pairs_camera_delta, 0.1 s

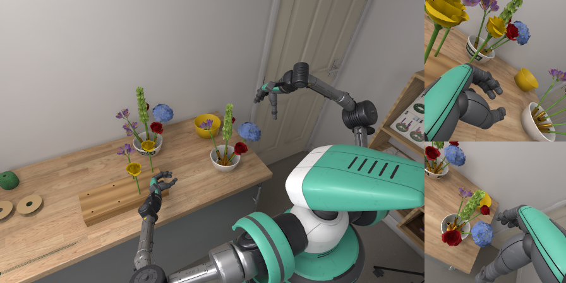R 209 -131 1029, -5 72 69, -47 -62 62, 96, tips 15 -12 123, 21 106 124, 4 106 125, -13 107 122, -28 104 102. L -177 158 1151, 67 -25 70, 71 46 -53, 21, tips 15 -29 124, 24 -65 125, 6 -65 126, -10 -40 66, -22 -39 59. Base. Camera 1091, 5 -72 -69

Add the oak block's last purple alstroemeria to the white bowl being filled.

R: position x=+0 y=+0 z=+0 | L: position x=-48 y=+19 z=-22 rotation rx=+1.1 ry=+0.0 rz=+0.1 grip=+1 thumb thumb_x=+0 thumb_y=+0 thumb_z=+0 ring ring_x=+0 ring_y=+0 ring_z=+0 little little_x=+1 little_y=+0 little_z=-1 | base forward=+0 left=+0 turn_left=+0.0
